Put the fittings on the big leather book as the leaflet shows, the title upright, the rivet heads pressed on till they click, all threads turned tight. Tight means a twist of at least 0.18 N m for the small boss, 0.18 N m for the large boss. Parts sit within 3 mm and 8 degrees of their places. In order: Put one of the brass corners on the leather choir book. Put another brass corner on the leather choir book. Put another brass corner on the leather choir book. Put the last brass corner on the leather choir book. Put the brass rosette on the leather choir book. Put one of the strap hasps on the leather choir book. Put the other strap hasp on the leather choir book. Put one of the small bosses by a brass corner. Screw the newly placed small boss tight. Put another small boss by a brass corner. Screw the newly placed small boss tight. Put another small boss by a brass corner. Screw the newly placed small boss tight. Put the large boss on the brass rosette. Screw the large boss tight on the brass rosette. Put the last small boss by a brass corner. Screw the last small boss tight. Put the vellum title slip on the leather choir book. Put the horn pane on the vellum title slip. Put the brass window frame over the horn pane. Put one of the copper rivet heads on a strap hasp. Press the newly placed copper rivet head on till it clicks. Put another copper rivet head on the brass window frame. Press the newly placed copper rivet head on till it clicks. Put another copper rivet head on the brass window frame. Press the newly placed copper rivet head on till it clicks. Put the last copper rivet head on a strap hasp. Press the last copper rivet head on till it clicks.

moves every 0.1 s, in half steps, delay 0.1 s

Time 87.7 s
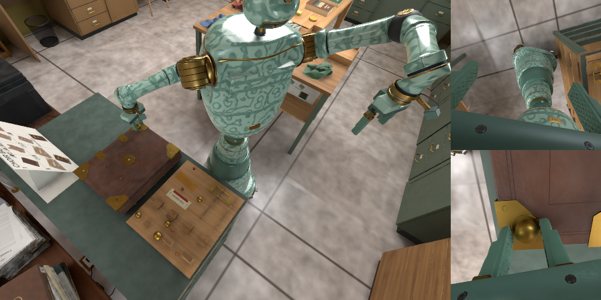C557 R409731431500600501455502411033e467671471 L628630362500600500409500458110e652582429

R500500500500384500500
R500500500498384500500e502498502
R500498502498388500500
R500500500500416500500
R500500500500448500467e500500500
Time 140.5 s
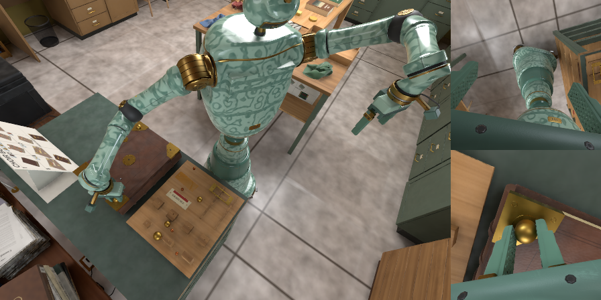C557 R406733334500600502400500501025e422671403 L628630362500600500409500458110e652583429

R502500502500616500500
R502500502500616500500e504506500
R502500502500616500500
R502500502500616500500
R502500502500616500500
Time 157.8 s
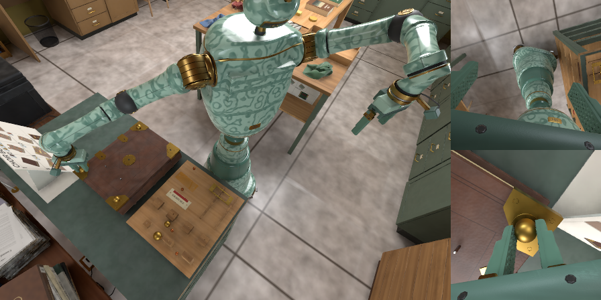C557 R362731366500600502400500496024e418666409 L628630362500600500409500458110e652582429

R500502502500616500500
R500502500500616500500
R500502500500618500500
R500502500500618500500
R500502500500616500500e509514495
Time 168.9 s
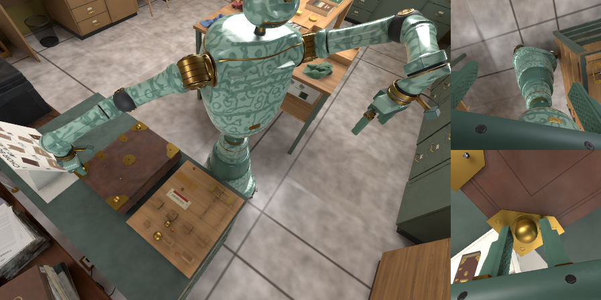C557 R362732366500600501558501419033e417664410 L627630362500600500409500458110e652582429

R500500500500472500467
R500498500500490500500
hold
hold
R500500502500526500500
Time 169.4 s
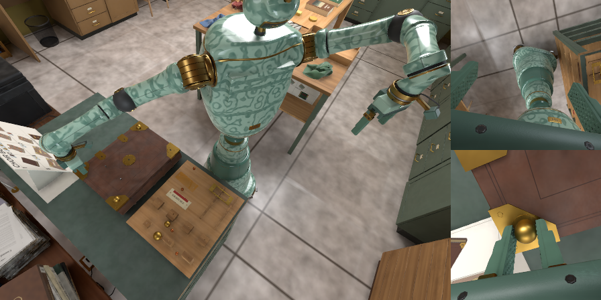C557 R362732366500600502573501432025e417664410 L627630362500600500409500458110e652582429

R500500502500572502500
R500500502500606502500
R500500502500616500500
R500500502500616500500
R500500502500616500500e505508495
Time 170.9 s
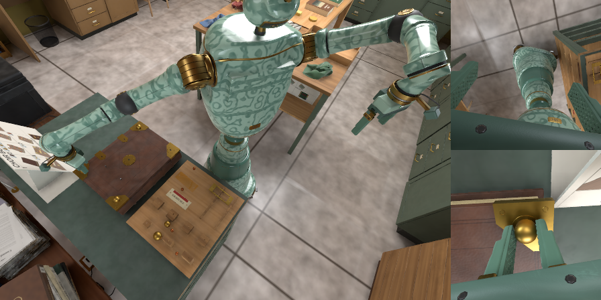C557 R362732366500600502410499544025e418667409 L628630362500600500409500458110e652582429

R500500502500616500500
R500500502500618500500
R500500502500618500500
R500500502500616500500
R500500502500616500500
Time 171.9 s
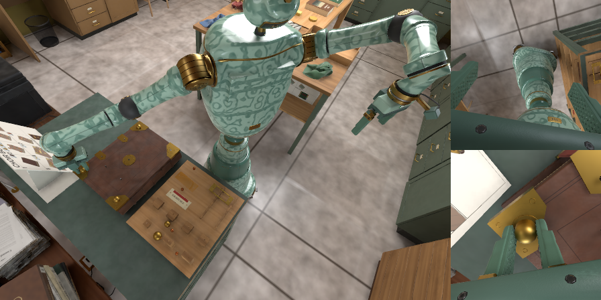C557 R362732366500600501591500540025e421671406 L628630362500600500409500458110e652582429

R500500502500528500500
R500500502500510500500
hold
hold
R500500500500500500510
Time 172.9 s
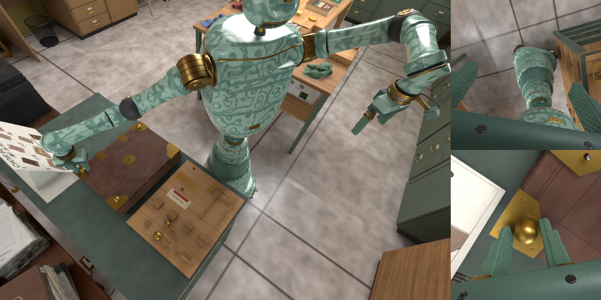C557 R362732366500600501598500522033e422672406 L627630362500600500409500458110e652582429

R500500500500408500500
R500500500500388500500
R500498500500384500500
R500498502500384500500
R500500502500384500500
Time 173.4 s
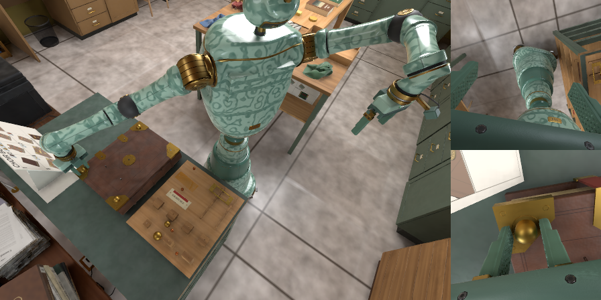C557 R362732366500600501554499584033e420670407 L627630362500600500409500458110e652582429

R500500500500384500500
R500500500500384500500
R500498500500384500500
R500498502500384500500
R502498500500384498500
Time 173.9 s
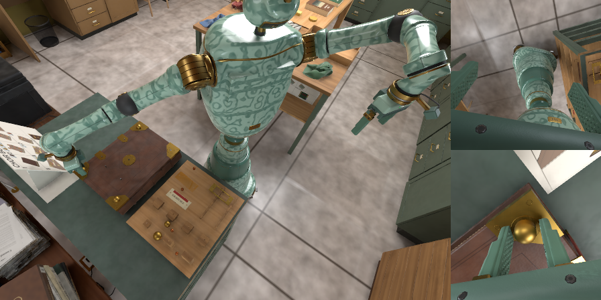C557 R362732366500600501441499581033e419668409 L627630362500600500409500458110e652582429

R500500500500384500500
R500500500500384500500
R500500502500384500500
R500498500500384500500
R500500500500384500500
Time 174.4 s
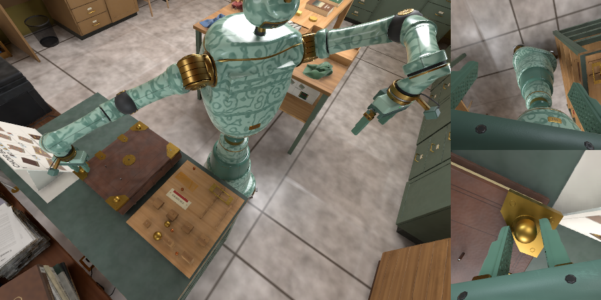C557 R362732366500600502401500486033e418666409 L627630362500600500409500458110e652582429

R500500500500384500500
R500500502500384500500
R500498500500384500500
R500498500500382500500
R500498500500382500500
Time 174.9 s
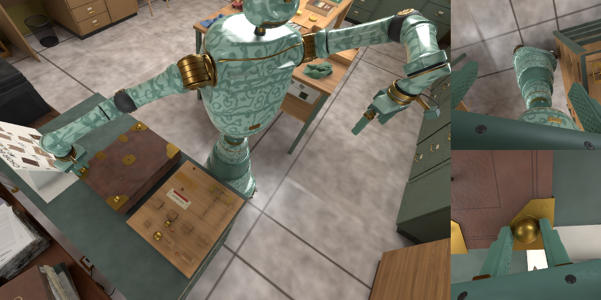C557 R362732366500600502466502406033e417665410 L627630362500600500409500458110e652582429

R500500500498384500500
R500500500498384500500
R500500502500390500500
R500498502500422500500
R500498500500458500467
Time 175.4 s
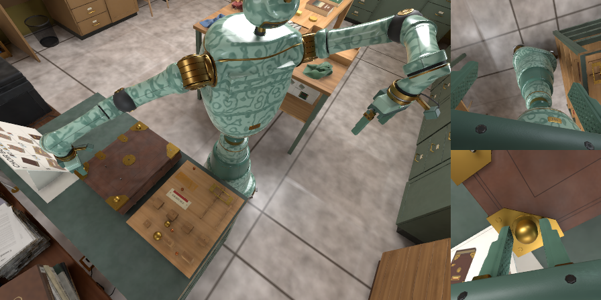C557 R362732366500600502564502423033e417664410 L627630362500600500409500458110e652582429

R500500500500482500500
hold
hold
R500500500500510500500
R500500500500550500500
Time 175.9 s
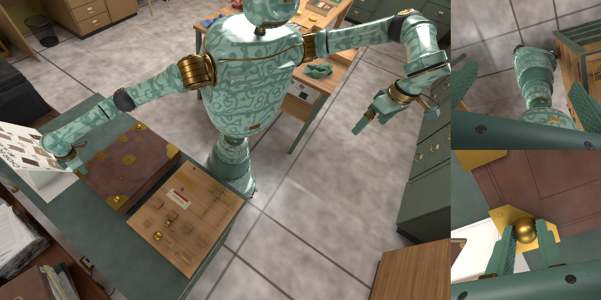C557 R362732366500600502573501431025e417664410 L628630362500600500409500458110e652582429

R500500502500592500500
R500500502500612500500
R500500502500616500500
R500500502500616500500
R500500502500616500500e504508496
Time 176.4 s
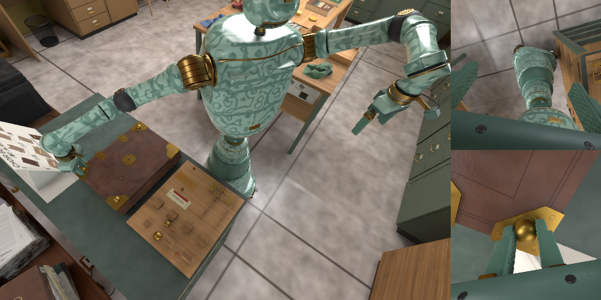C557 R362732366500600502493502400025e417664410 L628630362500600500409500458110e652582429

R500500502500616500500
R500500502500616500500
R500500502500616500500
R500500502500616500500
R500500502500616500500
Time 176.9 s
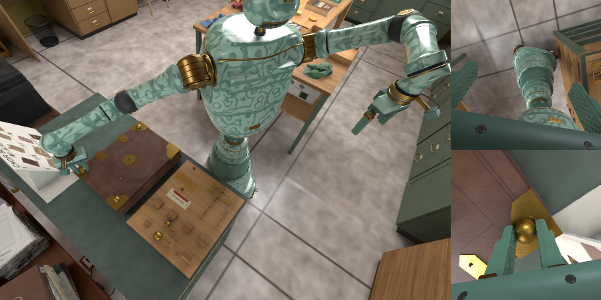C557 R362732366500600501408501460025e418666410 L628630362500600500409500458110e652582429

R500500502500616500500
R500500502500616500500
R500500502500616500500
R500500502500618500500
R500500502500618500500
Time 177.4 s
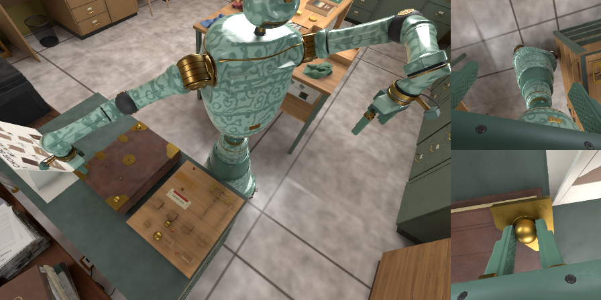C557 R362732366500600501422499562025e418667409 L628630362500600500409500458110e652582429

R500500502500616500500e507510493
R500500502500616498500
R500500502500616500500
R500500502500616500500
R500500502500616500500
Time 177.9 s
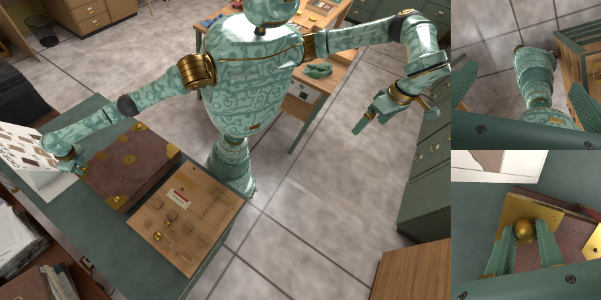C557 R362732366500600501519499598025e420669408 L628630362500600500409500458110e652582429

R500500502500616500500
R500500500500616500500
R500500500500610500500
R500500502500578500500
R500500502500544500500
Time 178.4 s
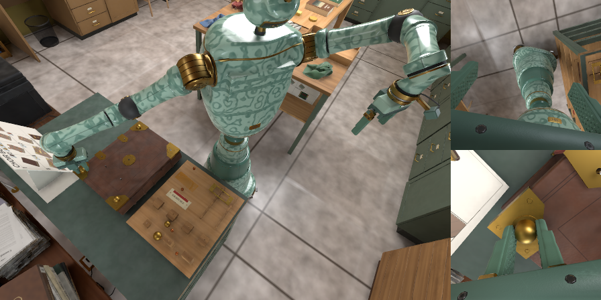C557 R362732366500600501594500534025e421671406 L628630362500600500409500458110e652582429

R500500502500518500500
hold
hold
R500500500500500500510
R500500500500500500508
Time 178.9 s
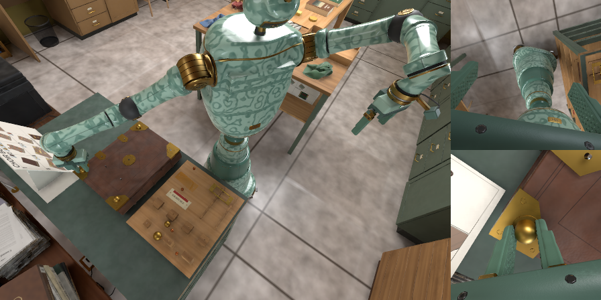C557 R362732366500600501598500522025e421671406 L628630362500600500409500458110e652582429

hold
hold
R500498500500492500500
R500498500500452500500
R500500502500408500500
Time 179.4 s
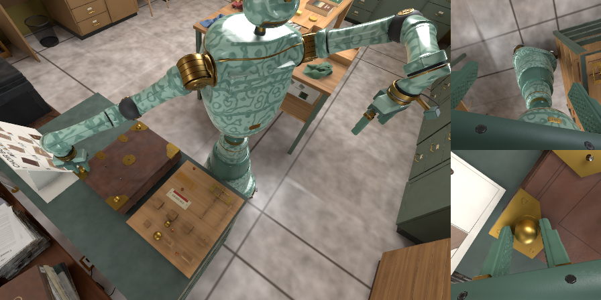C557 R362732366500600501596500528033e421671406 L627630362500600500409500458110e652582429

R500500502500388500500
R500500500500384500500
R500498500500384500500
R500498500500384500500
R500500500500384500500
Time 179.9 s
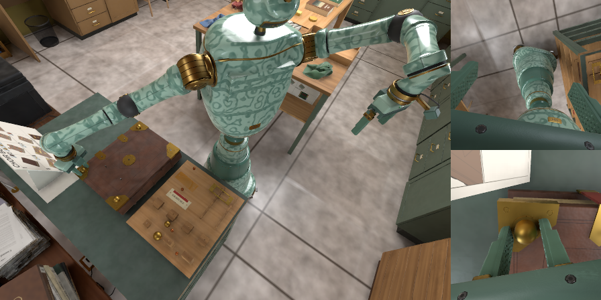C557 R362732366500600501524499597033e420669407 L627630362500600500409500458110e652582429

R500500500500384500500
R500498500500384500500
R500498502500384500500
R502500500500384498500
R500500500500384498500
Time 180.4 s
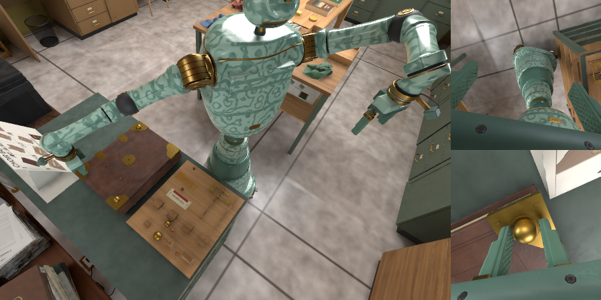C557 R362732366500600501425499567033e419667409 L627630362500600500409500458110e652582429

R500500500500384500500
R500500502500384500500
R500498502500384500500
R500498500500384500500
R500500500500382500500
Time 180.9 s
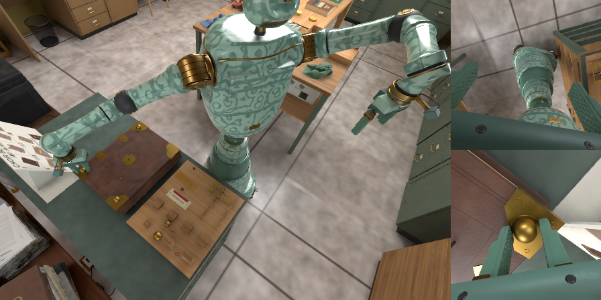C557 R362732366500600502403501476033e418666409 L627630362500600500409500458110e652582429

R500500500500384500500
R500498500498384500500
R500498500498384500500
R500500500500384500500
R500500500500384500500
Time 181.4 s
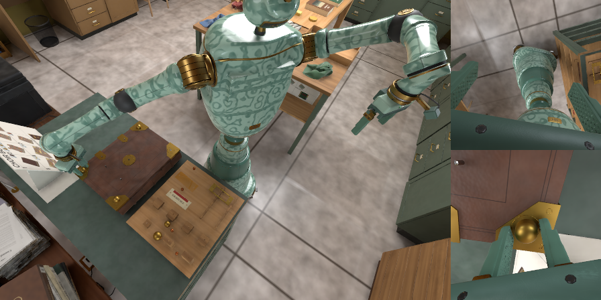C557 R362732366500600502488502401033e417665410 L627630362500600500409500458110e652582429

R500498500500384500500
R500498502500390500500
R500500502500420500500
R500500500498456500467
R500500500498482500500
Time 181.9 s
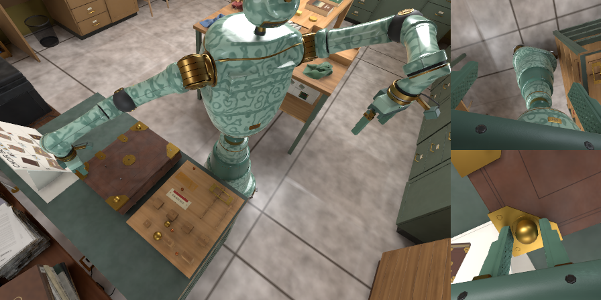C557 R362732366500600502568502426033e417664410 L627630362500600500409500458110e652582429

hold
hold
hold
hold
R500498500502508500500
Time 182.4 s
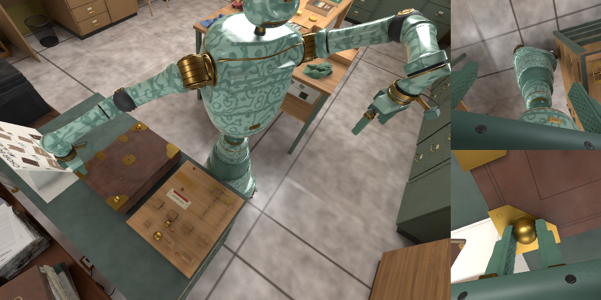C557 R362733366500600501573501432024e417664410 L628630362500600500409500458110e652582429

R500498500502550500500
R500498502500592500500
R500498502500612502500
R500498502500616502500
R500498502500616500500e505510495
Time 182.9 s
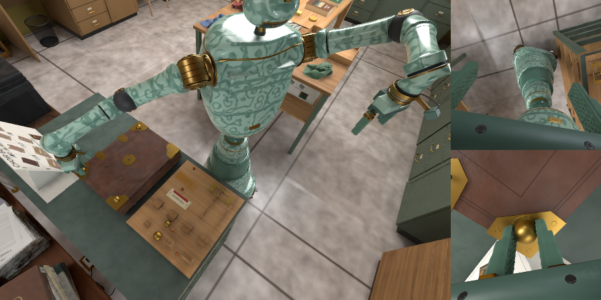C557 R362733366500600501514501401024e417664410 L627630362500600500409500458110e652582429

R500498502500616500500
R500498502500616500500
R500498502500616500500
R500498502500616500500
R500498502500616500500
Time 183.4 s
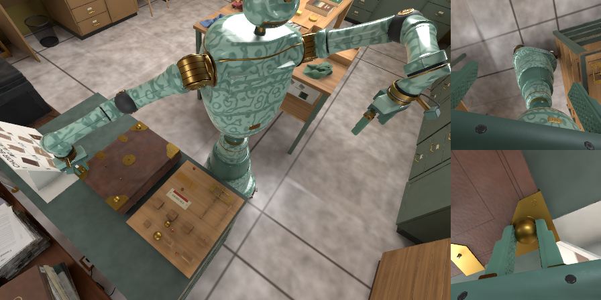C557 R362733366500600501419501441024e418666410 L627630362500600500409500458110e652582429

R500498502500616500500
R500498502500618500500
R500498502500618500500
R500498502500616500500
R500498502500616500500
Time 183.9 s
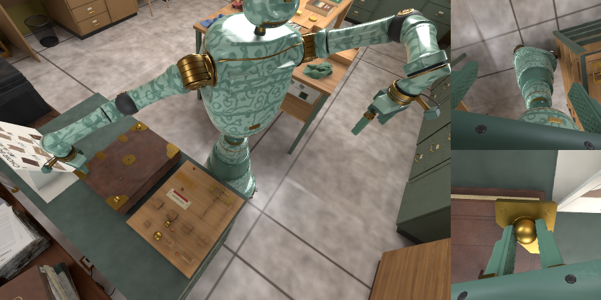C557 R362733366500600502410499545024e418667409 L627630362500600500409500458110e652582429

R500498502500616500500
R500498502500616500500
R500498502500614500500
R500498502500600500500
R500498502500584500500
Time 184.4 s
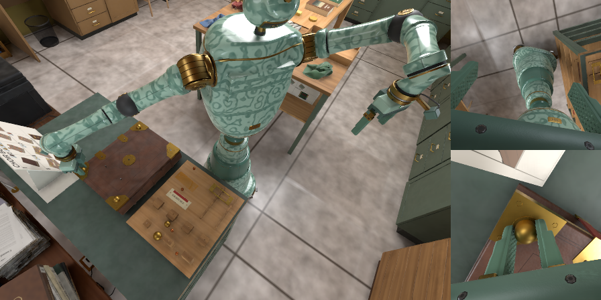C557 R362733366500600501495499600024e419668408 L627630362500600500409500458110e652582429

R500498502500576500500
R500498502500576500500
R500500502500576500500
R500500500500576500500
R502500500500576500500
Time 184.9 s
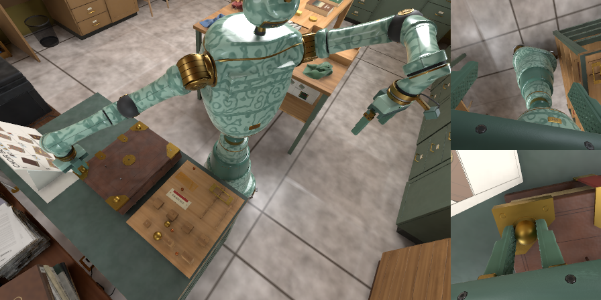C557 R362733366500600501556499583025e420669407 L627630362500600500409500458110e652582429

R502500500500576502500
R500500500500576502500
R500500502500570500500
R500500502500544500500
R500498500500518500500
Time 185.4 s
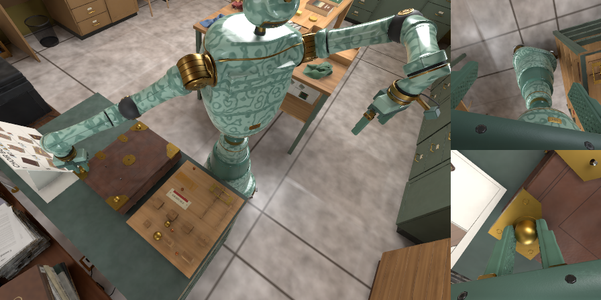C557 R362733366500600501597500525026e421671406 L627630362500600500409500458110e652582429

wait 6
R500496498
hold
hold
R500496498498500500510
hold
hold
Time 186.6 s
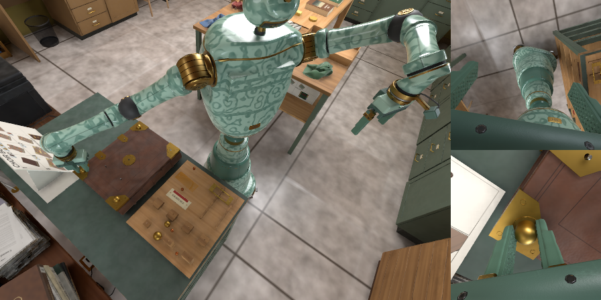C557 R362733366500600501598500521029e421671406 L627630362500600500409500458110e652582429

R500500502
R500486502500490500500
R500460502500472500500
R504434498500452500500
R511412493500434500500
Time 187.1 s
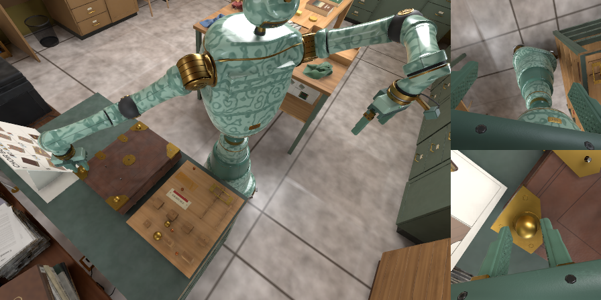C557 R362728366500600501595500530035e421670407 L627630362500600500409500458110e652582429

R531414479500422500517
R555430464500420500500
R572458452502420498500
R583486443502418498500e509514493
R588508440500418498500e514522485
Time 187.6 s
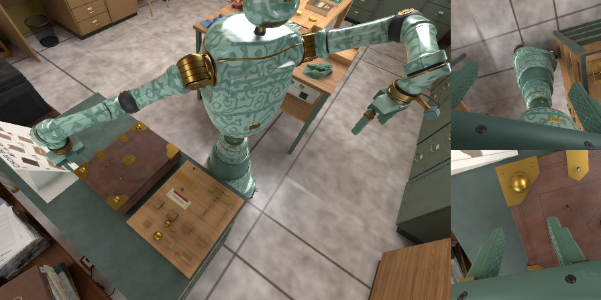C557 R372710359499600501554500584052e419668412 L628630362500600500409500458110e652582429

R588522440500420498500e518526482
R585530441500420498500e519526476
R585532441500420498500e521526472
R587532442500418498500e522526468
R585532441500418498500e524524467
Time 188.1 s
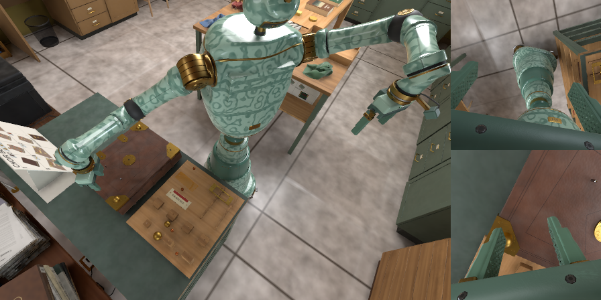C557 R395715343499600502482498598052e424675407 L627630362500600500409500458110e652582429

R585534441498420498500e526524463
R585532441498422498500e527522461
R585532443500420498500e527520457
R583532443500420500500e529518455
R583532441498420500500e532516453
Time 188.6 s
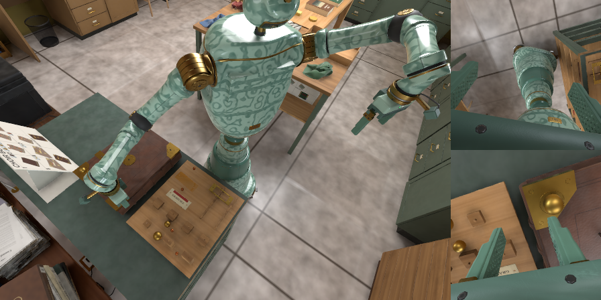C557 R418724328500600502419499559052e431681396 L627630362500600500409500458110e652582429

R583532443498420498500e534514452
R583534443500422498500e536512450
R581536445498422500500e538510450
R572536452498428500500e537506456
R557534462498442500500e532504465
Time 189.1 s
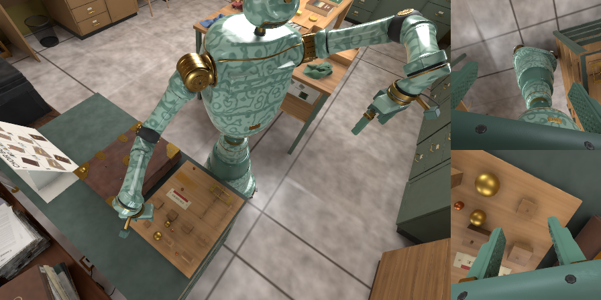C557 R440734312500600502401500488052e440684383 L628630362500600500409500458110e652582429

R535524476498462500500e521504478
R513512491
hold
hold
hold
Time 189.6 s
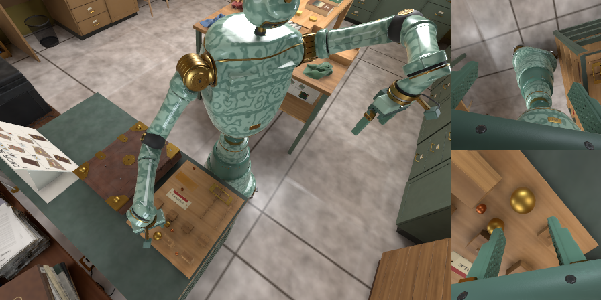C557 R449740307499600501409500459052e445685378 L628630362500600500409500458110e652582429

hold
hold
hold
R500500502
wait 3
R506518485
R511536471
